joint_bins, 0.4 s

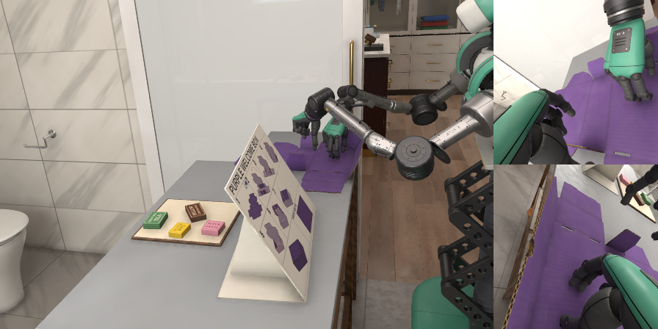R joints 44 22 -32 93 56 -87 -33, 517 -78 20, -2 -10 -99, 35 93 -11, 40, tips 15 19 124, 24 74 125, 6 74 125, -10 40 66, -21 39 60. L joints 59 28 -39 86 68 -70 -22, 597 68 112, 10 -12 -99, -54 82 -15, 49, tips 16 -3 123, 15 -91 124, 6 -44 75, -10 -40 66, -21 -39 60. Torso joints 243. Base. Camera 299 1531 645, 32 -87 -38, -95 -31 -8

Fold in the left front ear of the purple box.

128 128 128 128 128 128 128 134 128 128 128 127 127 128 129 128 128 128 128 128 128 128 128 83 168 140 218 107 134 188 144 129 129 128 128 126 128 128 128 128 128 128 128 128 128 128 128 128 128 128
